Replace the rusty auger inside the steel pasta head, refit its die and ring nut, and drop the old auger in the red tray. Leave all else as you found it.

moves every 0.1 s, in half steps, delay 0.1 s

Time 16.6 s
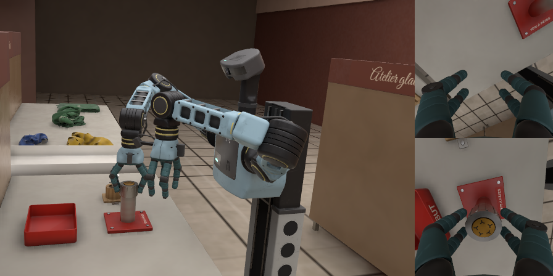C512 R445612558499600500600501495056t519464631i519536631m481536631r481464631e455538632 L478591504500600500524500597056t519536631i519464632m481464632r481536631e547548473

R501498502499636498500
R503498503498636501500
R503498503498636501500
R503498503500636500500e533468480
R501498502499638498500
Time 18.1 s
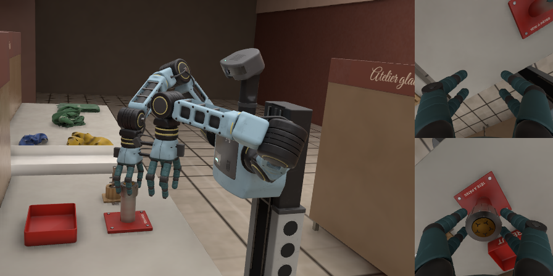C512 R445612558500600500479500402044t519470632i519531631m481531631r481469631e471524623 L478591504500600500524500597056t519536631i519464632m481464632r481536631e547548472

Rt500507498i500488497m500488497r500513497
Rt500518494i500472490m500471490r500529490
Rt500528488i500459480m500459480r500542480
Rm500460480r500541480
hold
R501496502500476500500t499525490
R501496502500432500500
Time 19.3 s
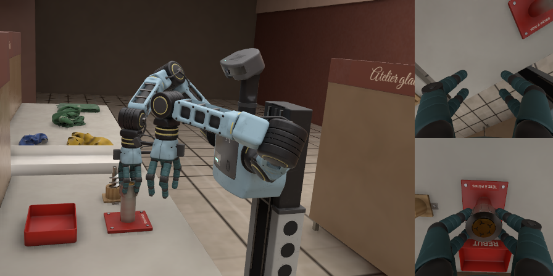C512 R445612558500600500556500417036t519474630i519527631m481526631r481473631e463529628 L478591504500600500524500597056t519536631i519464632m481464632r481536631e547548472

R501494502501364502500
R501494502501362502500
R501494502500362500500
R501494502500364500500e477528510
R501494502500364500500
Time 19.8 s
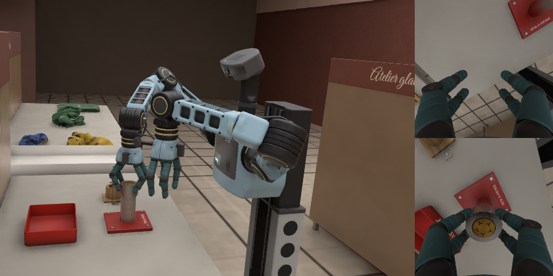C512 R445612558500600500600500504036t519474630i519527631m481526631r481473631e456536632 L478591504500600500524500597056t519536631i519464632m481464632r481536631e547548472

R503494500501364502500
R503494500501364502500
R503494500500364500500
R503494500500362500500
R503494500498362501500e485524507
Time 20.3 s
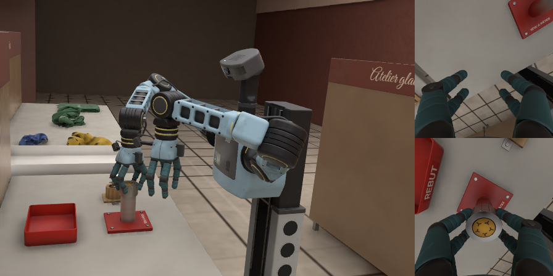C512 R445612558500600500551500586036t519474630i519527631m481527631r481473631e452543633 L478591504500600500524500597056t519536631i519464632m481464632r481536631e547548472

R503492503498362501500
R503492503498364501500
R503492503500364500500
R503492503500364500500
R503492503500364500500e490522501
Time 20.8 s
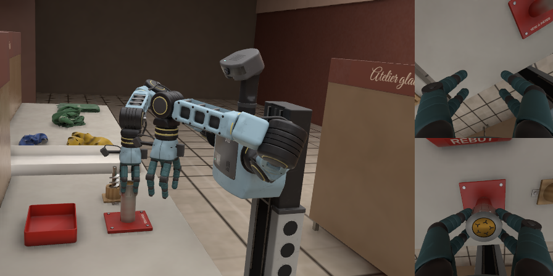C512 R445612558500600500454500589036t519474630i519527631m481526631r481473631e449548634 L478591504500600500524500597056t519536631i519464632m481464632r481536631e547548472

R503492503500364500500e493518501
R503492503500362500500e493518501
R503492503499362498500e493518501
R503492503499362498500
R503492503499364498500
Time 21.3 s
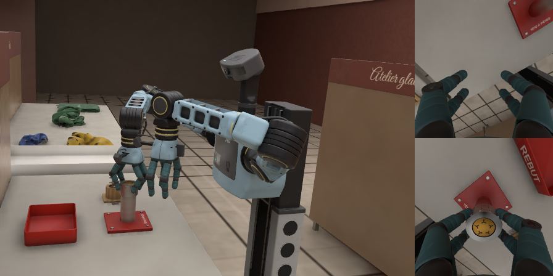C512 R445611558500600500400500508036t519474630i519527631m481526631r481473631e447552635 L478591504500600500524500597056t519536631i519464632m481464632r481536631e547548472

R503492503500364500500
R503490503500364500500
R503490503500364500500
R501490502500362500500e496514498
R501490502500362500500i501460480m501460480r501540480
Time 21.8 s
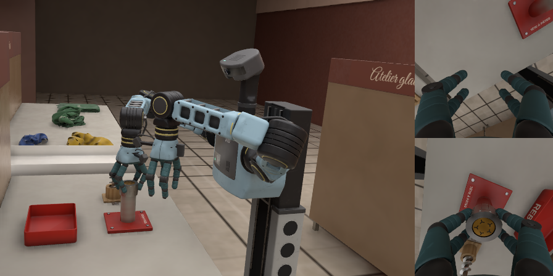C512 R445611558500600500440500420036t519474630i519527631m481526631r481473631e446557635 L478591504500600500524500597056t519536631i519464632m481464632r481536631e547548472

R501490502500388500500e495522497
R500490503500430500500
Ri501460480m501460480r501540480
Ri501460480m501461480r501540479
hold
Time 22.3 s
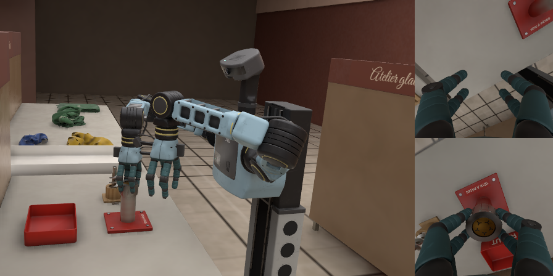C512 R445611558500600500496500400036t519474630i519527631m481526631r481473631e445560635 L478591504500600500524500597056t519536631i519464632m481464632r481536631e547548472

hold
R501494502t499519494i501469487m501469487r501532487
R501498502t500507498i500489497m500489497r500512497
Rt500499500i500501500m500501500r500499500
R501498502502508499500t500497500i500503500m500503500r500497500
R501498502502546499500t500496500i500505500m500505500r500496500
R501500502500590500500t499493500i500508500m500508500r500493500
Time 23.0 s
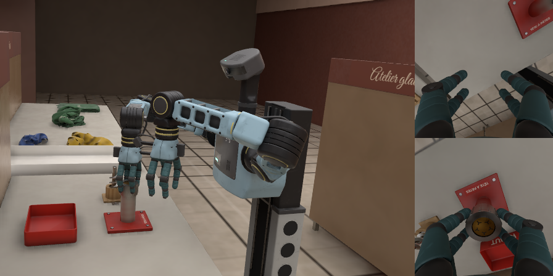C512 R445611558500600500489500401044t519470631i519530631m481530631r481469631e445560634 L478591504500600500524500597056t519536631i519464632m481464632r481536631e547548472

R503500503500622500500t499493500i500506500m500506500
R501500504500636500500t499496500r500497500
R501500504500640500500m500501500e506480500
R501500504498640501500
R501498502498640501500
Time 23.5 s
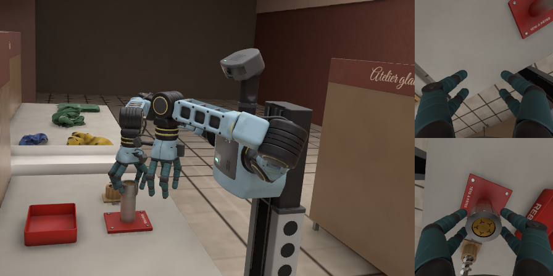C512 R445611558500600500413500451055t518464631i519535631m481535631r481464631e446557635 L478591504500600500524500597056t519536631i519464632m481464632r481536631e547548472

R503498503498640501500
R501498502498640501500
R503498503500640500500
R503498503499640498500
R503498503497640500500e507478499
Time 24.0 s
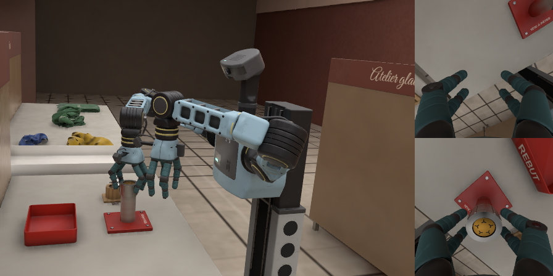C512 R445611558500600500409500541055t518464631i519536631m481535631r481464631e447554635 L478591504500600500524500597056t519536631i519464632m481464632r481536631e547548472

R500500503498640501500
R500498503500640500500
R500500503500640500500
R501498502500640500500e513474494
R503500503500640500500
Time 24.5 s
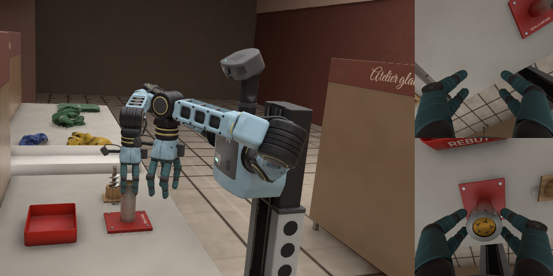C512 R445611558500600500498500600055t518464631i519536631m481535631r481464631e449549634 L478591504500600500524500597056t519536631i519464632m481464632r481536631e547548472

R503498503500642500500
R503498503500640500500
R500498503500640500500
R501498502500640500500e518470490
R501498502500640500500
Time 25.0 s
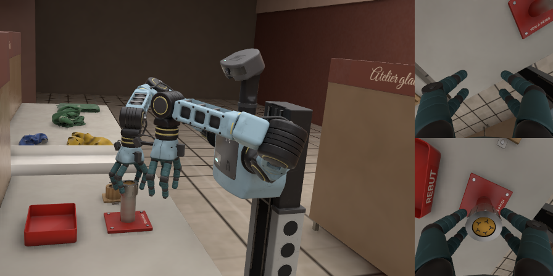C512 R445611558500600500585500552055t518464631i519536631m481535631r481464631e452543633 L478591504500600500524500597056t519536631i519464632m481464632r481536631e547548472

R501498502498640501500
R503498503498640501500
R501498504500640500500
R501498504500640500500
R500500503500640500500
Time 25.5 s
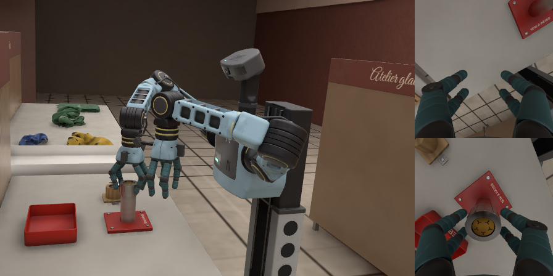C512 R445611558500600500589501454055t518464631i519536631m481535631r481464631e456537632 L478591504500600500524500597056t519536631i519464632m481464632r481536631e547548472

R501498502500640500500e530468482
R501498502500640500500
R503498503500634500500
R500498503498594501500
R500498503498550501500
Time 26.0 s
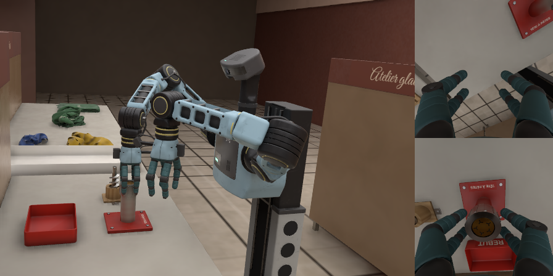C512 R445611558500600501518501402055t518464631i519536631m481535631r481464631e461531629 L478591504500600500524500597056t519536631i519464632m481464632r481536631e547548472

hold
R501500504
hold
hold
Rt500512500i500488500m500488500r500512500
hold
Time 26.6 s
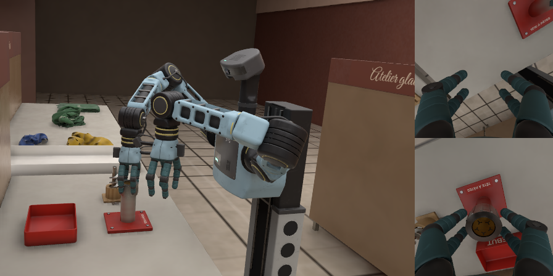C512 R445611558500600500505500400055t518464631i519536631m481535631r481464631e463530628 L478591504500600500524500597056t519536631i519464632m481464632r481536631e547548472

Rt500502500i500498500m500498500r500502500
R501498502t500506498i500488497m500488497r500512497
Rt500518495i500471490m500472490r500529490
Rt500528489i500459480m500459480r500542479
Ri500461481m500461481r500541480
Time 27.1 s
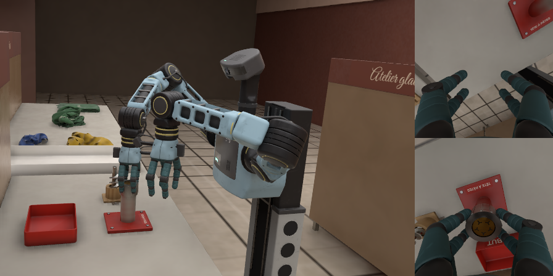C512 R445611558500600501505501400037t519473630i519527630m481526630r481472631e463530628 L478591504500600500524500597056t519536631i519464632m481464632r481536631e547548472

Ri500461481
R501496502500476500500t500525491
R501496502500432500500
R501496502500392500500
R503496503500370500500
R503496503500362500500
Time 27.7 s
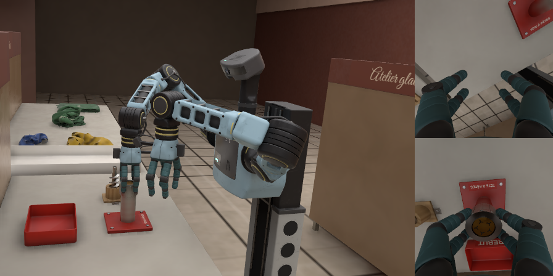C512 R445611558500600500536500407037t520474630i519527630m481526630r481472631e461532629 L478591504500600500524500597056t519536631i519464632m481464632r481536631e547548472

R503496503500360500500
R503496503500360500500
R501494502500360500500
R501494502500360500500
R501494502500360500500e483526504
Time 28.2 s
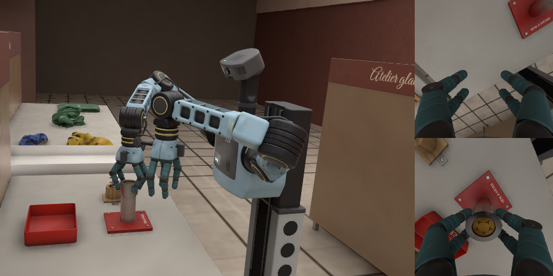C512 R445611558500600500598500482037t520474630i519527630m481526630r481472631e454539633 L478591504500600500524500597056t519536631i519464632m481464632r481536631e547548472

R501494502500360500500
R501494502500360500500
R501494502498360501500
R501494502498360501500
R501494502498360501500
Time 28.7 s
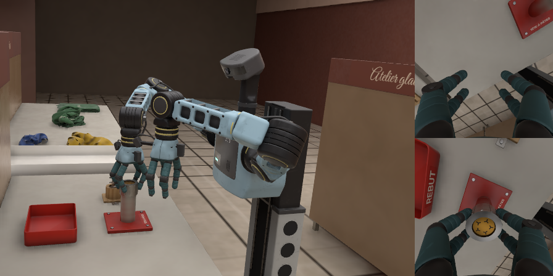C512 R445611558500600500558500581037t520474630i519527630m481526630r481473631e450546634 L478591504500600500524500597056t519536631i519464632m481464632r481536631e547548472

R501494502500360500500e490522501
R501494502500360500500
R501494502498360501500
R501492502498360501500
R501492502498360501500
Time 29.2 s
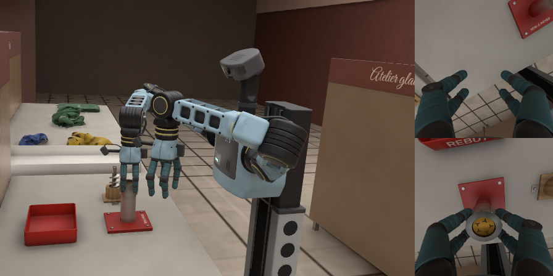C512 R445611558500600500460500592037t520474630i519527630m481526630r481472631e447551635 L478591504500600500524500597056t519536631i519464632m481464632r481536631e547548472

R501492502500358500500
R501492502500358500500e496516498
R501492502500360500500t499524491i501461481m501462481r501540480e496514498
R501492502500360500500i501461481m501462481r501540480e497510497
R503492500500360500500i501461480m501462481r501540480
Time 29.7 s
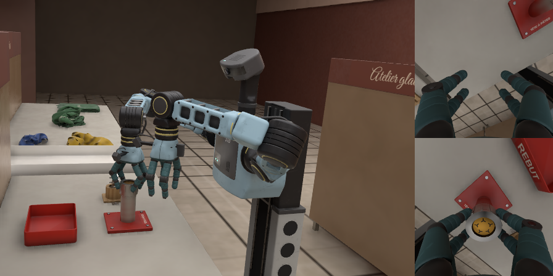C512 R445611558500600500401500512037t520474630i519527630m481526630r481472631e446555635 L478591504500600500524500597056t519536631i519464632m481464632r481536631e547548472

R503492500499360498500i501461480m501462481r501540480
R501492502499360498500i501461481m501462481r501540480
R501492502500360500500i501461481m501462481r501540480
R503492503500360500500i501461480m502462481r501540480
R503490503500360500500i502461480m502462481r502540480
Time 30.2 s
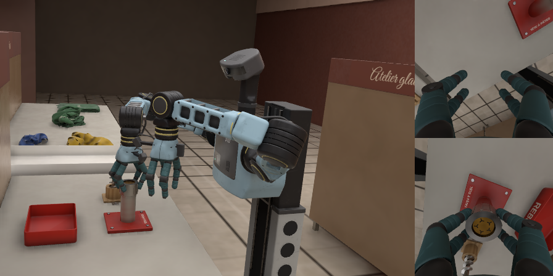C512 R445611558500600501431501428037t520474630i519527630m481526630r481472631e445558635 L478591504500600500524500597056t519536631i519464632m481464632r481536631e547548472

R501490502500384500500i502461480m502462481r502540480
R503492503500428500500i502461480m502462481r502540480
R503496503500468500500i502461481m502462481r502540480
Ri502461481m502462481r502540480
Ri502461480m502462481r502540480
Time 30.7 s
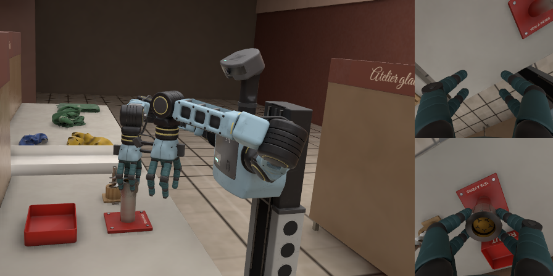C512 R445610558500600500496500400037t520474630i519527630m481526630r481472631e445561634 L478591504500600500524500597056t519536631i519464632m481464632r481536631e547548472

Ri502461480m502462481r502540480
R503494503i502461480m502462481r502540480 L500498506
R503468503i502461480m502462481r502540480 L488502526
R504442507500504500500i502461480m502462481r502540480 L474506552e462470520
R515432532500512500500t498524491i502461480m502462481r502540480 L456510580e437458534
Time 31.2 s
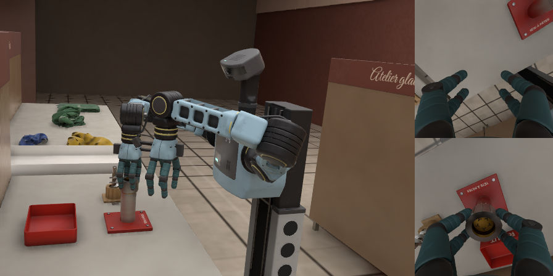C512 R445607558500600500496500400037t520474630i519527630m481526630r481472631e445560634 L477591506500600500524500597056t519536631i519464632m481464632r481536631e546547473

R525438563500524500500i502461480m502462481r502540480 L445510598498500501500e420454545
R538466596500532500500t499524491i502461481m502462481r502540480 L438512612e407458554
R547496618500536500500i502461481m502462481r502540480 L435514617e403464563
R552522627500536500500i502461481m502462481r502540480 L433516619e401472569
R553542626502536499500i502461481m502462481r502540480 L432516620e402480577
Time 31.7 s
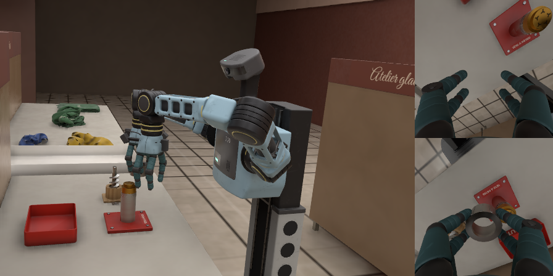C512 R451599574499600500477500403037t519474630i519527630m481526630r481473631e445556647 L464594527501600499524501597056t519536631i519464632m481464632r481536631e529538482

R546570608500536497500i502461481m502462481r502540480 L433516619e405488582
R538598586500538497500i502461481m502462481r502540480 L433516619e410496589
R528618560500536497500i502461480m502462481r502540480 L437522613e416504589
R523624541502534499500i502461480m502462481r502540480 L442532604e424514584
R515614527502530499500i502461480m502462481r502540480 L459550575e442522561
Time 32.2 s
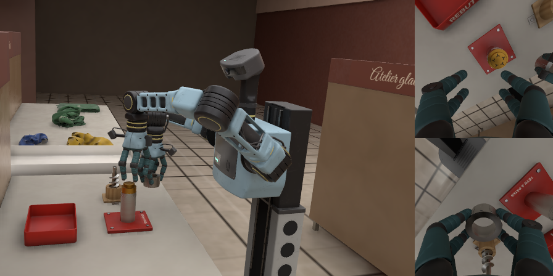C512 R459618593500600499452499412037t519474630i519527630m481526630r481473631e447563668 L450598551501600499524501597056t519536631i519464632m481464632r481536631e509535500

R510598515502524499500i502461480m502462481r502540480 L477566544e461526534
R507574508i502461480m502462481r502540480 L492566518
R507554502500506500500i502461480m502462481r502540480 L498556504
R506532500i502461480m502462481r502540480 L500534500
Ri502461480m502462481r502540480 L503518500
